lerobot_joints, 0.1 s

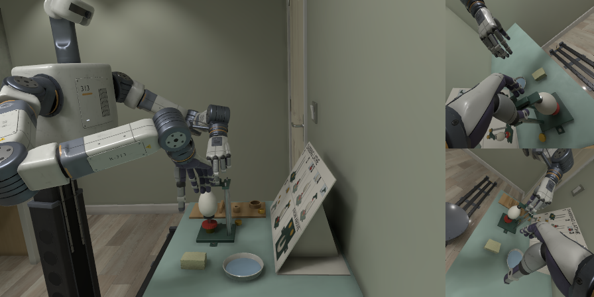R joints 55 48 -51 91 98 -81 -57, 532 -203 1032, 0 0 -100, -2 100 0, 96, tips 15 -12 123, 21 106 124, 4 106 125, -13 107 122, -28 104 102. L joints 52 31 -58 99 73 -67 -23, 521 29 998, 3 -3 -100, -23 97 -4, 36, tips 15 -21 124, 24 -72 126, 7 -73 125, -10 -40 63, -21 -39 58. Torso joints 800. Base. Camera 853 -913 1340, -30 93 -24, 95 29 -6
{"right_j1.pos": 55.4, "right_j2.pos": 47.5, "right_j3.pos": -51.5, "right_j4.pos": 90.9, "right_j5.pos": 98.1, "right_j6.pos": -80.8, "right_j7.pos": -57.0, "right_grip.pos": 100, "right_thumb_x.pos": 15.0, "right_thumb_y.pos": -12.1, "right_thumb_z.pos": 123.1, "right_index_x.pos": 21.1, "right_index_y.pos": 105.7, "right_index_z.pos": 124.2, "right_middle_x.pos": 4.0, "right_middle_y.pos": 106.3, "right_middle_z.pos": 125.3, "right_ring_x.pos": -12.5, "right_ring_y.pos": 106.7, "right_ring_z.pos": 121.6, "right_little_x.pos": -28.1, "right_little_y.pos": 104.4, "right_little_z.pos": 102.2, "left_j1.pos": 51.9, "left_j2.pos": 31.3, "left_j3.pos": -57.5, "left_j4.pos": 99.4, "left_j5.pos": 73.2, "left_j6.pos": -67.0, "left_j7.pos": -23.5, "left_grip.pos": 38, "left_thumb_x.pos": 15.1, "left_thumb_y.pos": -21.2, "left_thumb_z.pos": 124.4, "left_index_x.pos": 24.0, "left_index_y.pos": -72.4, "left_index_z.pos": 125.6, "left_middle_x.pos": 6.7, "left_middle_y.pos": -72.5, "left_middle_z.pos": 125.4, "left_ring_x.pos": -9.9, "left_ring_y.pos": -40.2, "left_ring_z.pos": 62.8, "left_little_x.pos": -21.4, "left_little_y.pos": -39.2, "left_little_z.pos": 58.1, "t1.pos": 800.1, "forward.pos": 0.0, "left.pos": 0.0, "turn_left.pos": 0.0}

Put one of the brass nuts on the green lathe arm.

{"right_j1.pos": 55.4, "right_j2.pos": 47.6, "right_j3.pos": -51.5, "right_j4.pos": 91.0, "right_j5.pos": 98.1, "right_j6.pos": -80.8, "right_j7.pos": -57.0, "right_grip.pos": 100, "right_thumb_x.pos": 14.9, "right_thumb_y.pos": -12.0, "right_thumb_z.pos": 123.1, "right_index_x.pos": 21.1, "right_index_y.pos": 105.6, "right_index_z.pos": 124.3, "right_middle_x.pos": 3.9, "right_middle_y.pos": 106.3, "right_middle_z.pos": 125.3, "right_ring_x.pos": -12.6, "right_ring_y.pos": 106.7, "right_ring_z.pos": 121.6, "right_little_x.pos": -28.1, "right_little_y.pos": 104.3, "right_little_z.pos": 102.2, "left_j1.pos": 53.5, "left_j2.pos": 31.4, "left_j3.pos": -56.7, "left_j4.pos": 100.8, "left_j5.pos": 73.6, "left_j6.pos": -68.7, "left_j7.pos": -21.1, "left_grip.pos": 38, "left_thumb_x.pos": 15.2, "left_thumb_y.pos": -21.3, "left_thumb_z.pos": 124.4, "left_index_x.pos": 23.9, "left_index_y.pos": -72.5, "left_index_z.pos": 125.5, "left_middle_x.pos": 6.7, "left_middle_y.pos": -72.2, "left_middle_z.pos": 125.4, "left_ring_x.pos": -9.9, "left_ring_y.pos": -40.2, "left_ring_z.pos": 64.8, "left_little_x.pos": -21.0, "left_little_y.pos": -39.2, "left_little_z.pos": 59.3, "t1.pos": 800.1, "forward.pos": 0.0, "left.pos": 0.2, "turn_left.pos": 0.0}
